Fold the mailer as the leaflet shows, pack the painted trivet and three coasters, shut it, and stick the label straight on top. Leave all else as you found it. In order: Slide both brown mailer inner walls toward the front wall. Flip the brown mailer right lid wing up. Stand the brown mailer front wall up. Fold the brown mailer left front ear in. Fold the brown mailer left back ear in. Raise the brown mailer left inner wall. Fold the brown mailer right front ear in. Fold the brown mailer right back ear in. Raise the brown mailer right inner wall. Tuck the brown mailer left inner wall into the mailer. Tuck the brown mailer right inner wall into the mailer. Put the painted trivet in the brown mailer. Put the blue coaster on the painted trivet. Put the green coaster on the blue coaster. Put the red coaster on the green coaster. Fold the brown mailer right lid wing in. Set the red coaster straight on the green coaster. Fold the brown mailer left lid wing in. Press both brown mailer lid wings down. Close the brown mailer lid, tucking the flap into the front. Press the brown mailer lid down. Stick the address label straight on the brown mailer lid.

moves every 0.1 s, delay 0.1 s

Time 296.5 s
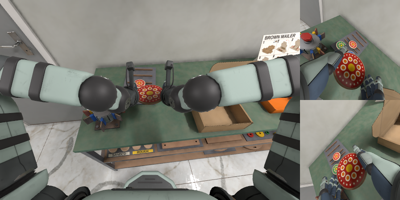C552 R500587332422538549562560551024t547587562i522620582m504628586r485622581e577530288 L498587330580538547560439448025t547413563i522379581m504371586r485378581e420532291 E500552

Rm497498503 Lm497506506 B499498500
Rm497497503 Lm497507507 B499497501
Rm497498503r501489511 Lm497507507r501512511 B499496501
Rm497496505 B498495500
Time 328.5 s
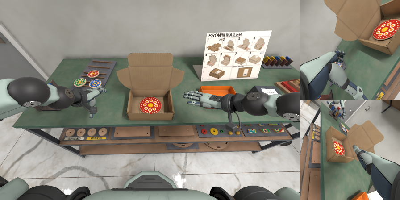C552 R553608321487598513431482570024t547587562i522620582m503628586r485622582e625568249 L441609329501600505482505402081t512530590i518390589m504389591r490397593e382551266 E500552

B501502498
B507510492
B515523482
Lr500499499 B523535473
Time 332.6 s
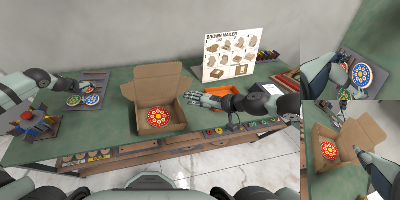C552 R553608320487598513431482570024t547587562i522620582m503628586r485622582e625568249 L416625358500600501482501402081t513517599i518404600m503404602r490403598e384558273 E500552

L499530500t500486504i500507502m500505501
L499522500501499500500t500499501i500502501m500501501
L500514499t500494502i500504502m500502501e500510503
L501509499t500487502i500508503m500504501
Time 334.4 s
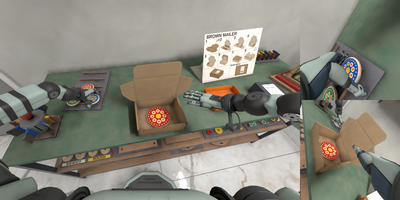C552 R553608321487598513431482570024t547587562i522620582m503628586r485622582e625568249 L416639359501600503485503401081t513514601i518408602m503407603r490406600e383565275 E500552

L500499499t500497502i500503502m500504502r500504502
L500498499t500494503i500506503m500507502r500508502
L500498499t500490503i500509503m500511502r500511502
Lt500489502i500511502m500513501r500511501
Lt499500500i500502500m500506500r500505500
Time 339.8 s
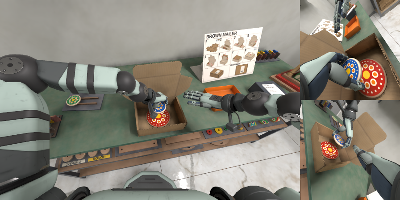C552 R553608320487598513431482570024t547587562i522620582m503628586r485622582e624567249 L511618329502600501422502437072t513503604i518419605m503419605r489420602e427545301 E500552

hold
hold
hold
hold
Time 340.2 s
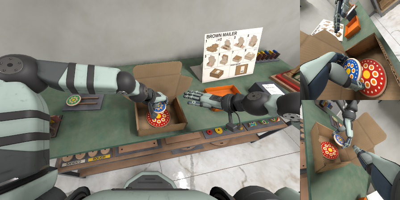C552 R553608320487598513431482570024t547587562i522620582m503628586r485622582e624567249 L511618329502600501422502437071t513503604i518419605m503419605r489420602e427545301 E500552

L498499499
hold
L498499499
hold
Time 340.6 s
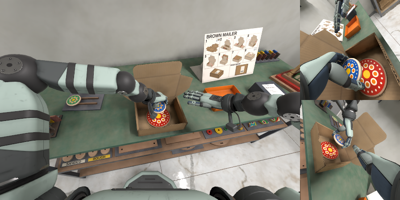C552 R553608320487598513431482570024t547587562i522620582m503628586r485622582e624567249 L511618329502600501422502437071t513503604i518419605m503419605r489420602e427545301 E500552

hold
hold
L501513500
L503526500
L503532501
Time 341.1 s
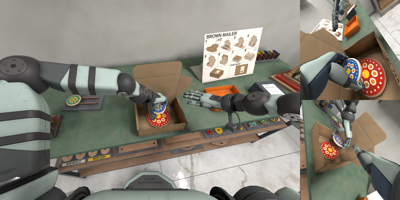C552 R553608320487598513431482570024t547587562i522620582m503628586r485622582e624567249 L511622330502600501422502438071t513503604i518419605m503419605r489420602e428546302 E500552

L502531501
L500527499
L499521498
L499514499e500513504
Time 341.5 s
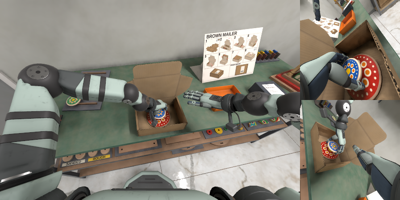C552 R553608320487598513431482570024t547587562i522620582m503628586r485622582e624567249 L512634330502600501422502437071t513503604i518419605m503419605r489420602e430553305 E500552

L499507499
L499502500
hold
hold
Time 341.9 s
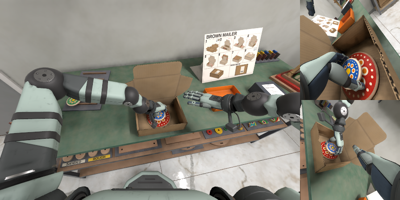C552 R553608320487598513431482570024t547587562i522620582m503628586r485622582e624568249 L512638330502600501422502437071t513503604i518419605m503419605r489420602e430557306 E500552

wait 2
L499501499
L499502499
L499502499
L499499499
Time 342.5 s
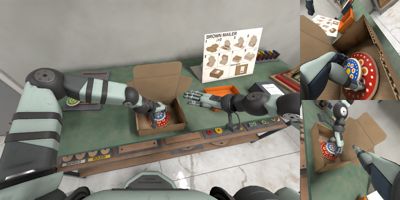C552 R553608320487598513431482570024t547587562i522620582m503628586r485622582e624568249 L512638330502600502422503437071t513503604i518419605m503420605r489420602e430557306 E500552

hold
hold
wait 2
Lt499488502m501503501r500504501
Lt499493501i500503501m501502500r500502500
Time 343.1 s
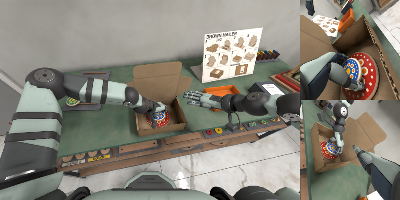C552 R553608320487598513431482570024t547587562i522620582m503628586r485622582e624568249 L512638330502600501422502437071t513503604i518419605m503419605r489420602e430557306 E500552

Lt500499500i500501500m500501500r500501500
Lt501500500i500499500m500499500r500499500
Lt501500500
Lt500500501i500499500m500498500r500498500
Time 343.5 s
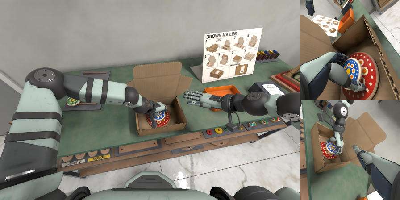C552 R553608320487598513431482570024t547587562i522620582m503628586r485622582e624568249 L512638330502600501422502437074t514505604i518417605m504419605r489420602e430557306 E500552

Li500499500m500498500r500498500
Lt499503500i500497501m500494500r500495500
Lt499506498i500493499m500491499r500491500
Lt499510496i500491497m500487497r501489498
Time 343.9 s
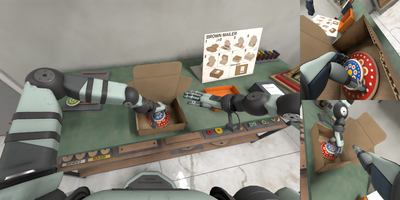C552 R553608320487598513431482570024t547587562i522620582m503628586r485622582e624568249 L512638330502600501422502437080t513507604i518415605m503415605r489416602e430557306 E500552

Lt500506497i500494497m500492498
Lm500497499
hold
hold
hold
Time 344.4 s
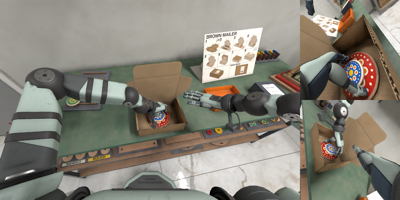C552 R553608320487598513431482570024t547587562i522620582m503628586r485622582e624568249 L512638330502600501422502437081t513514601i518410604m503406603r490406600e430557306 E500552

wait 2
L499499499
hold
L499496499
L499492499
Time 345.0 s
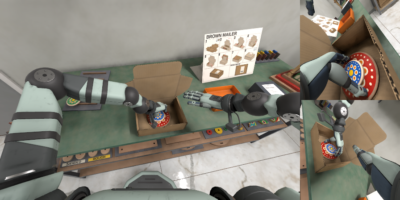C552 R553608320487598513431482570024t547587562i522620582m503628586r485622582e624568249 L512638330502600501422502437081t513514601i518410604m503406603r490406600e430557306 E500552

L499488499
L499485499
L499486499
L499492499
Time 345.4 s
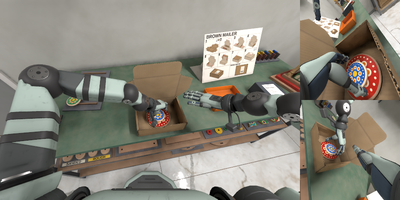C552 R553608320487598513431482570024t547587562i522620582m503628586r485622582e624568249 L512633330502600502422502437081t513514601i518410604m503406603r490406600e430554305 E500552

hold
hold
L497485498
L494471497
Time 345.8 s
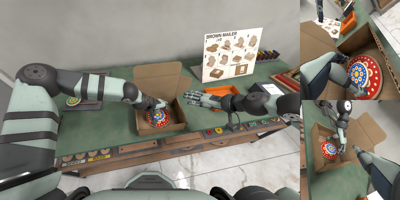C552 R553608320487598513431482570024t547587562i522620582m503628586r485622582e624568249 L512631330502600501422502437081t513514601i518410604m503406603r490406600e430553305 E500552

L490466496
L486471494500499500500
L477479492500495500500e479489488
L467488490500491500500e474494487
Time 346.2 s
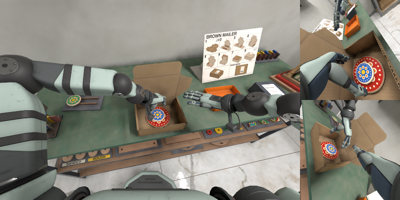C552 R553608320487598513431482570024t547587562i522620582m503628586r485622582e624568249 L507618328502600502423503436081t513514601i518410604m503406603r490406600e425545301 E500552

L457492488500489500500e466495482
L450493487500488500500e462497478
L446495489500488500500
L446498493500488500500
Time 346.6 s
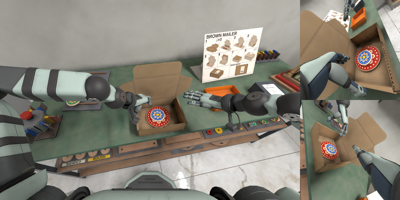C552 R553608320487598513431482570024t547587562i522620582m503628586r485622582e624568249 L488615324502600502434503425081t513514601i518410604m503406603r490406600e411542293 E500552

L447499498500485500500
L449499503499482501500
L450500508499481501500
L451500512500480501500e477512480
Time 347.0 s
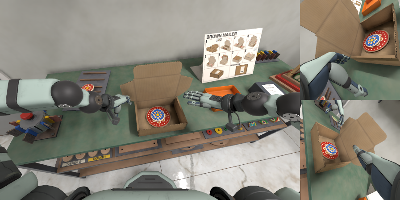C552 R553608321487598513431482570024t547587562i522620582m503628586r485622582e625568249 L466615324501600502454502411081t513514601i518410604m503406603r490406600e395544281 E500552

L450500515500480501500e480513482
L449500516500480500500
L451499517501481500500
L452500517500481501500i500498499
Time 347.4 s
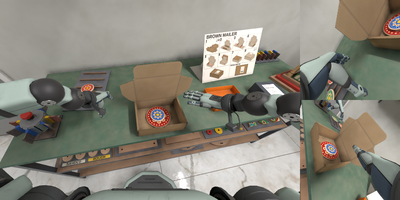C552 R553608321487598513431482570024t547587562i522620582m503628586r485622582e625568249 L445615331501600502482503402081t513514601i518409604m503406603r490406600e386549272 E500552

L451501518500483501500
L451503519500486501500
L451505520500488501500
L451507521500488501500
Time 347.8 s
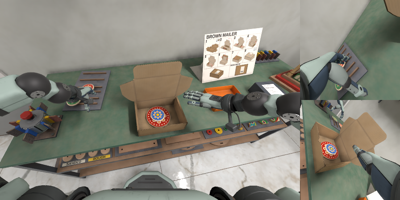C552 R553608321487598513431482570024t547587562i522620582m503628586r485622582e624568249 L424616340500600502505502400081t513514601i518410604m503406603r490406600e382553267 E500552

L451509521501488500500
L453510522501488500500
L455510521501488501500
L458509520500487501500e503505509
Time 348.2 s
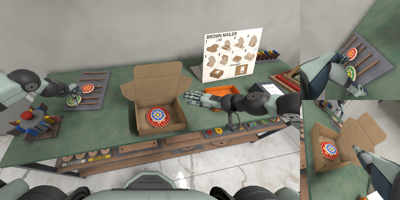C552 R553608321487598513431482570024t547587562i522620582m503628586r485622582e625568249 L404620350500600502523502403081t513514601i518410604m503406603r490406600e380557265 E500552

L463507517500487501500
L469506515501489501500
L482503508501493500500
L494500502
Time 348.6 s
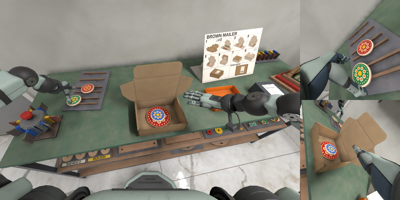C552 R553608320487598513431482570024t547587562i522620582m503628586r485622582e625568249 L389623357499600502539502408081t513514601i518410604m503406603r490406600e382558269 E500552

hold
hold
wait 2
L501500499
L502500499
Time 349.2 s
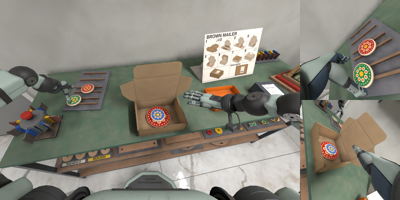C552 R553608320487598513431482570024t547587562i522620582m503628586r485622582e625568249 L389623358499600502540502408081t513514601i518409604m503406603r490406600e382558270 E500552

hold
hold
L500499499
hold
L500508500
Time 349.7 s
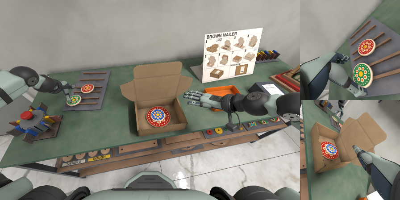C552 R553608320487598513431482570024t547587562i522620582m503628586r485622582e625568249 L389623358499600502540502408081t513514601i518409604m503406603r490406600e382558270 E500552

L499523501500500501500
L499531501
L499527500
L500518499
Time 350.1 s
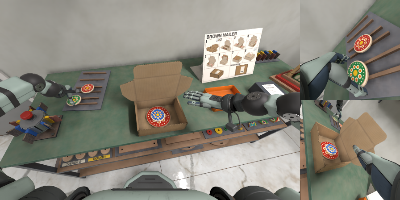C552 R553608320487598513431482570024t547587562i522620582m503628586r485622582e625568249 L389633358499600502540502408081t513514601i518409603m503406603r490406600e383561272 E500552

L500512498
L501507499
L500503499
hold
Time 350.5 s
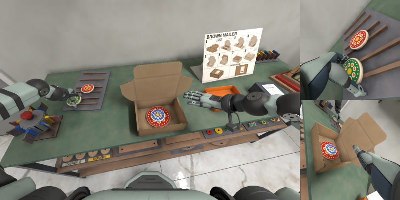C552 R553608320487598513431482570024t547587562i522620582m503628586r485622582e625568249 L389638358499600502540503408081t513514601i518409603m503406603r490406600e383563273 E500552

hold
hold
Lt500498502i500505502m500504502r500504502
Lt500495503i500509502m500508502r500508502
Lt500491503i500511501m500510501r500511502
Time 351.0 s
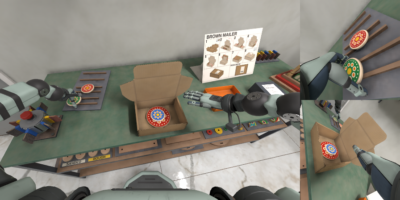C552 R553608320487598513431482570024t547587562i522620582m503628586r485622582e625568249 L389638358499600502540503408081t513514602i518411604m503408604r490408601e383563273 E500552

Lt500489502i500505500m500511500r500511500
Lt500497501i500499500m500505500r500505500
Lt500501500m500505500r500504500
Lt500494502i500508501m500501500r500501500
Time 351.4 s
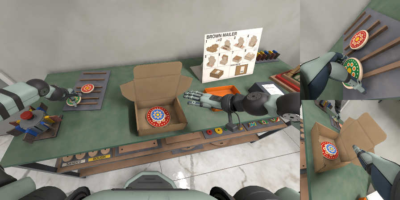C552 R553608321487598513431482570024t547587562i522620582m503628586r485622582e625568249 L388638359499600502540503408081t513510603i518415605m503417605r490418602e383563273 E500552

Lt500490503i499512501m500502500
Lt500484504i499512501m500502501r500502500
Li499508501m500503501
Lt500484503i500509500m500505500
